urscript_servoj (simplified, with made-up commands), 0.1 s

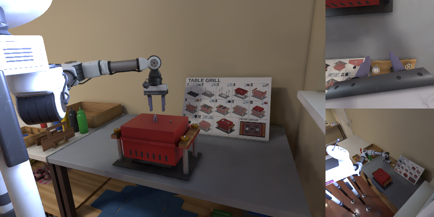R joints -54 99 87 100 81 92 -72, 750 30 146, -1 0 -100, -43 90 0, 52. Torso joints 618. Base. Camera 34 -621 423, 73 63 -28, 64 -77 -6
servoj([-0.9418, 1.7215, 1.5167, 1.7428, 1.4057, 1.6004, -1.2513])
rq_move(133)
set_torso([0.618])
set_base([0.000, 0.000, 0.0000])

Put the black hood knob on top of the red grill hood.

servoj([-0.9078, 1.6904, 1.5646, 1.5720, 1.4540, 1.5767, -1.1449])
